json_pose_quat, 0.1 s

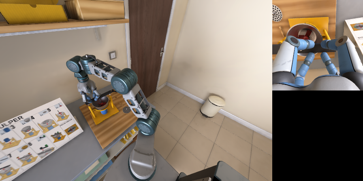R 544 16 229, 0 1 -100, 80 61 0, 30, tips 0 -25 156, 25 0 156, 0 25 156, -25 0 155. Base. Camera 1 105 701, 54 -52 -66, -70 -72 0
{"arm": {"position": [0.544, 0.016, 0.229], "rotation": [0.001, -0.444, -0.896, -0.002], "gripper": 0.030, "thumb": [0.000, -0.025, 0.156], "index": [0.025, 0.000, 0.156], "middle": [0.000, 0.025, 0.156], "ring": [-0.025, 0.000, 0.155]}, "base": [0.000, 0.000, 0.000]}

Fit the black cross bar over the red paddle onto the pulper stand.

{"arm": {"position": [0.544, 0.016, 0.224], "gripper": 0.016, "thumb": [0.000, -0.018, 0.153], "index": [0.013, 0.000, 0.151], "middle": [0.000, 0.013, 0.151], "ring": [-0.016, 0.000, 0.152]}}
